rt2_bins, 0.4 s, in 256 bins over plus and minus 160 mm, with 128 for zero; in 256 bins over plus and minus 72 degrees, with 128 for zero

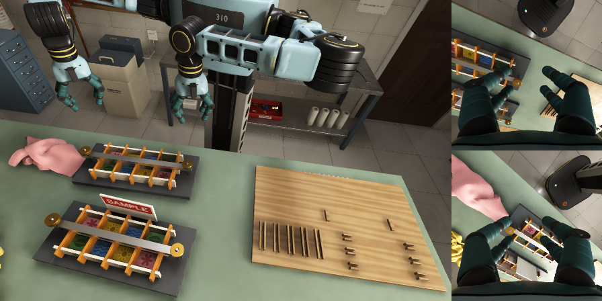R 422 -262 1052, 0 0 -100, -81 59 1, 46, tips 19 -31 131, 19 31 131, -19 31 131, -19 -31 131. L 337 42 1053, 0 0 -100, -60 80 0, 47, tips 19 31 131, 19 -31 131, -19 -31 131, -19 31 131. Base. Camera 802 300 1500, -63 -20 -75, -37 92 7

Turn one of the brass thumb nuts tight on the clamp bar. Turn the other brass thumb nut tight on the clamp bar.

1 128 128 128 128 128 128 149 128 128 128 128 128 128 128 128 128 128 128 128 128 128 128 128 128 128 147 128 128 128 128 128 128 128 128 128 128 128 128 128 128 128
